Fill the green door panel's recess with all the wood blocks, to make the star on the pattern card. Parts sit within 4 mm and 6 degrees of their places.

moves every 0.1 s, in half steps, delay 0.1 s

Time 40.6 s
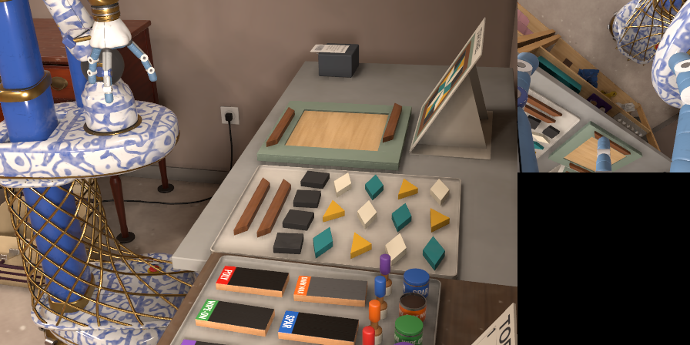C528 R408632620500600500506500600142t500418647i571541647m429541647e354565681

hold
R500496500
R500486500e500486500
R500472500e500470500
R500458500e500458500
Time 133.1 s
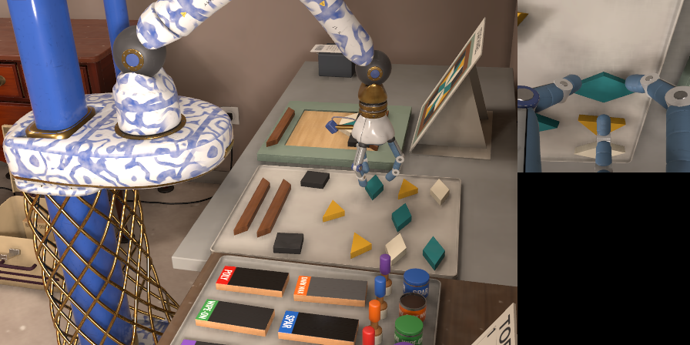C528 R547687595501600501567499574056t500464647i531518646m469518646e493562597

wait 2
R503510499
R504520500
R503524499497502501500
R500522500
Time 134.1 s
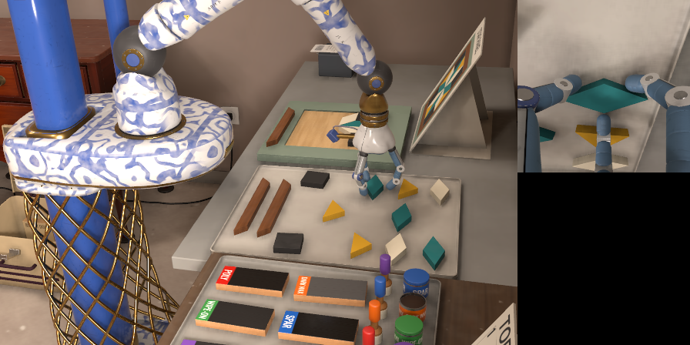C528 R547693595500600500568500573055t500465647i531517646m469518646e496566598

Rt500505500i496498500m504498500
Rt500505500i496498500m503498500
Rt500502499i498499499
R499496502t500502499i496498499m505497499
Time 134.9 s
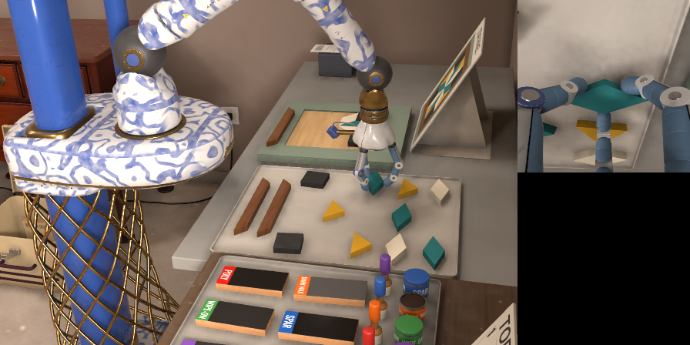C528 R547689595501600500568500573043t500470647i526515646m475514646e495564598

R486466555500492500500
R480468576500488500500
R476472600500484500500
R472478615499482502500
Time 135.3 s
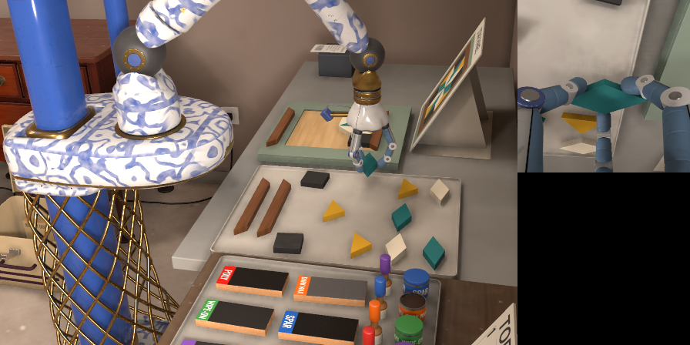C528 R545682606501600500564499577043t500470647i526515646m475515646e490558603

R468488625499480502500
R468498620502482501500e486494567
R468506620502482501500e490502567
R470512621500482500500
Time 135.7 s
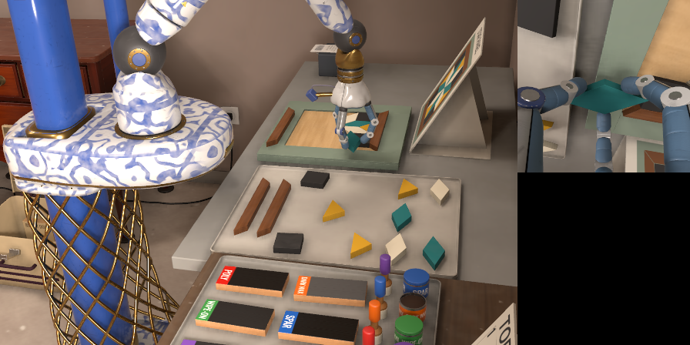C528 R538679631501600500553500585043t500470647i526515646m475515646e486554617

R473518607500484500500
R477520585502486501500
R485514558502490501500
R491508535502494501500
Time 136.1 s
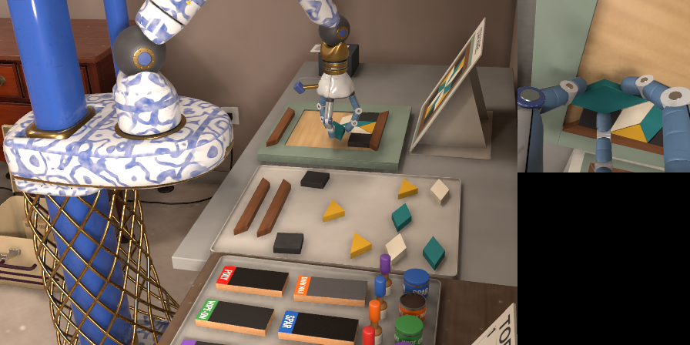C528 R532683653500600500542500591043t500470647i526515646m475515646e485557629

R496504516
Ri497501499
hold
hold
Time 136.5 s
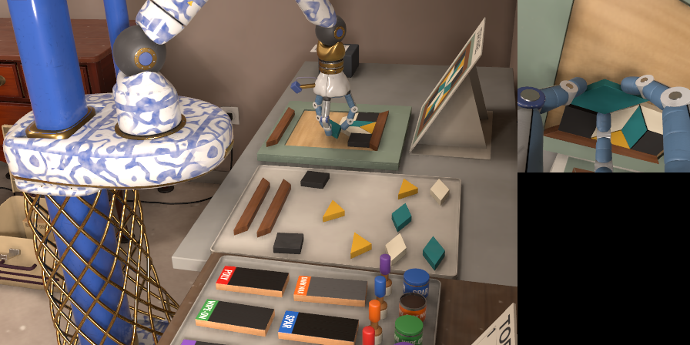C528 R530684658500600500540500592043t500470647i526515646m475515646e486558632

R501508498498500495500
R501518498496498492500
R498522499
R499522497
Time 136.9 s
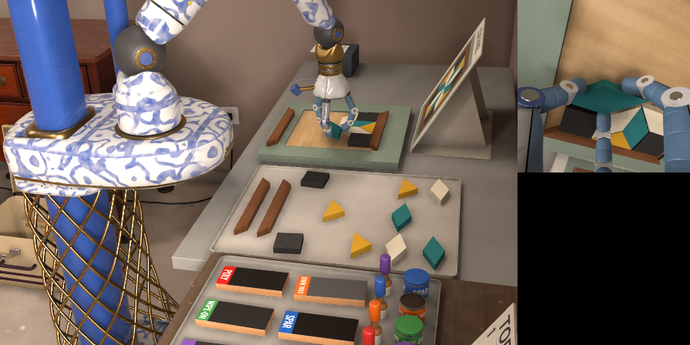C528 R530686658503600499539500592044t500470647i526515646m475515646e485558633

R499516497
R500508500i498500500m503498499
Rt500501500i499500500m501499500
Rt500499500i501500500m499500500
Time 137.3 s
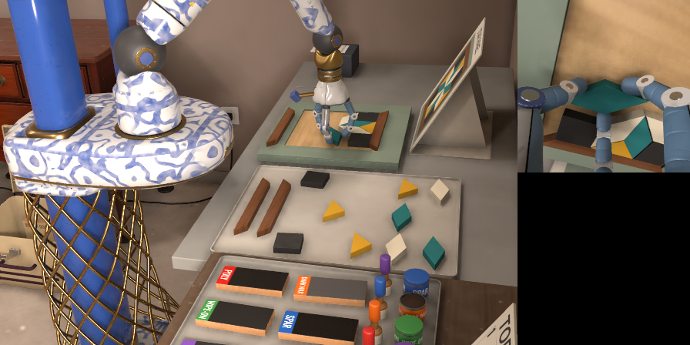C528 R530689658503600499539500592044t500470647i526515646m475515646e486560634

Rt500498500i501501500m499501500
Rt500498500i502501500m499501500
hold
R500500500501500498500t500499500m499501500
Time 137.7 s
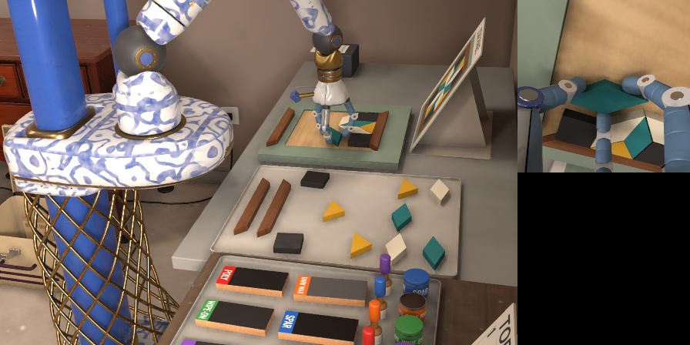C528 R530689658503600499539500592047t500469647i528516646m473516647e487560634

R498496499502500488500t500499500i499500500
R494492500505502476500i499500500
R493490502507502470500i500500501m499500500
R497492501504500472500
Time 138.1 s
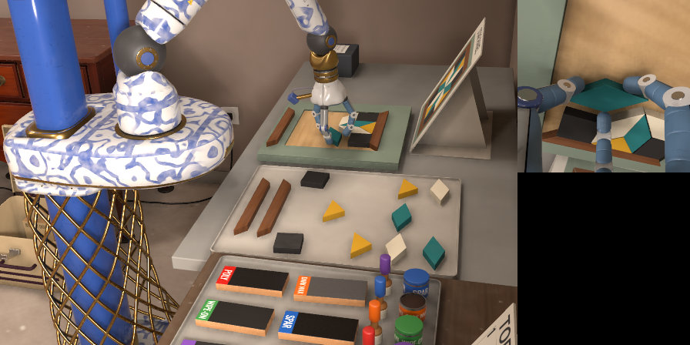C528 R530689658512599501539495592049t500468647i528516646m472516647e483558636

R508496501503500482500
R520498503
R527500502
R525500501
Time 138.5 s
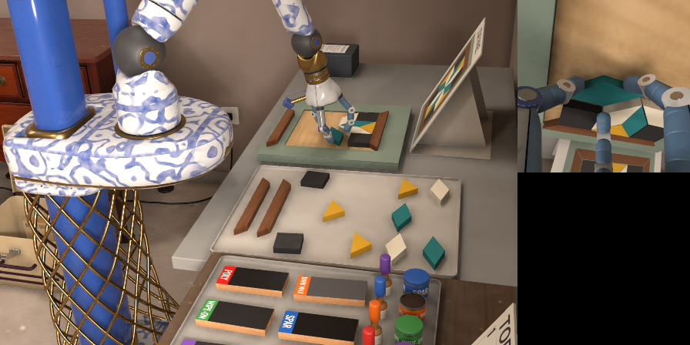C528 R532687658525597503538487591050t500467647i528517647m472516647e479556640

R516498502
hold
R502500501
hold
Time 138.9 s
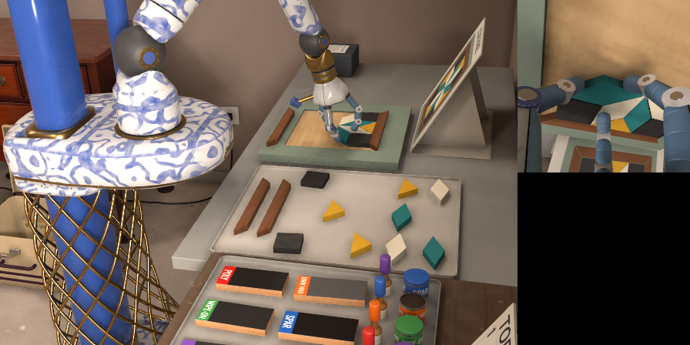C528 R536687658525597503538487591050t500467647i528517647m472516647e481557639

hold
hold
R498494499
R494490500500498500500
R494486500
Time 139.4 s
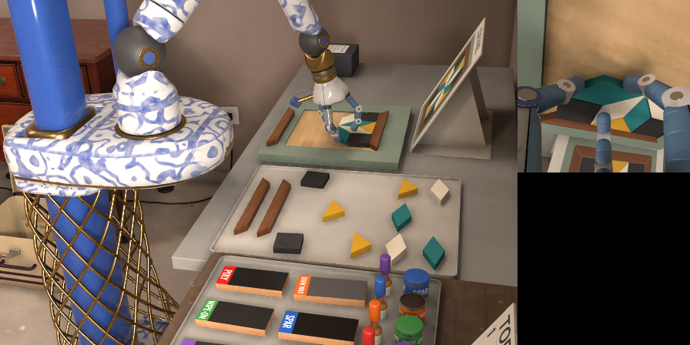C528 R536687658525597503538487592050t500467647i528517647m472516647e481557639

R497480497t500503500i497498500m503498500
R499474487497498501500t500503499i496497499m504498499
R496470471497496503500t500504499i495497498m505497498
R492474448497490503500t500501500i498499500m501499500
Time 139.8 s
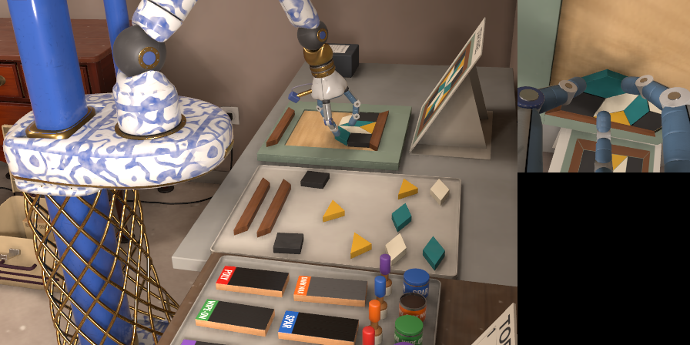C528 R535682657525597503537488592043t500470646i526515647m475515646e479554637

R490482424498486506500t500503500i496498499m503498499
R486490401495482509500t500500501i501501501m499501501
R484496387494480511500
R483500380494480511500
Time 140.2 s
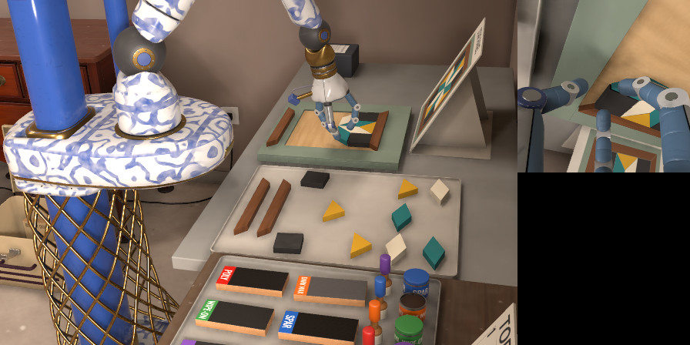C528 R532679639520598502526492596040t500472647i523514646m476514646e479549624

R483500379497480509500
R483500379496478511500
R483500379496478511500
R485502381497478509500
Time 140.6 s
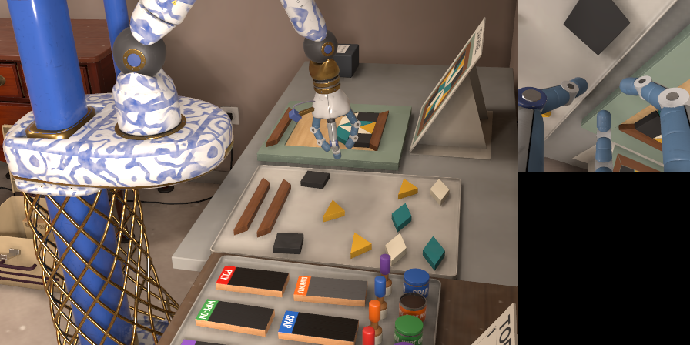C528 R529679614513599502511497599042t500471647i525515647m475515646e480547604

R483506379497478509500
R483518379496480511500
R483530379496480511500
R485532396497480507500
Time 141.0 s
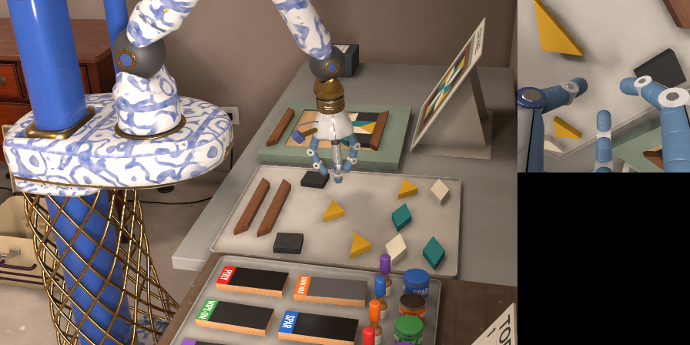C528 R526682588505600501496499600042t500471647i525515647m475515646e479549585

R487524416498484506500
R491514443498490506500
R496508464499494504500
R499504485
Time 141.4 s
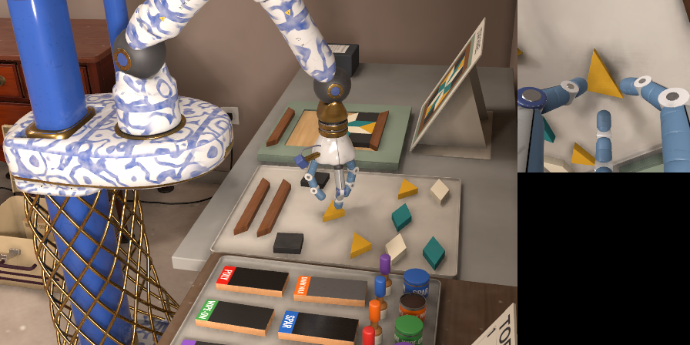C528 R524686572500600501485499599042t500471647i525515647m475515646e478555573

R500500496
hold
R500500500
hold
hold
